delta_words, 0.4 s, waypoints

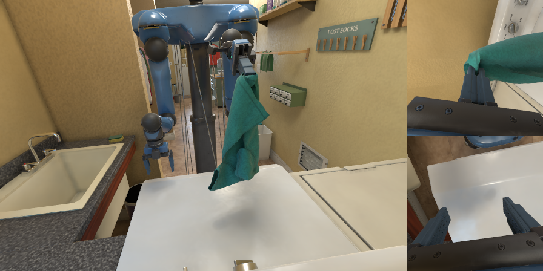R -225 460 703, 0 100 0, 99 0 11, 94. L 124 67 560, 10 44 -89, -5 90 44, 4. Base. Camera 1478, -3 40 91, 100 7 0

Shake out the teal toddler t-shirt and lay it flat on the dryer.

R right 0 L left 1 up 12 tipnear 2 ccw 1 close 4 B500500500
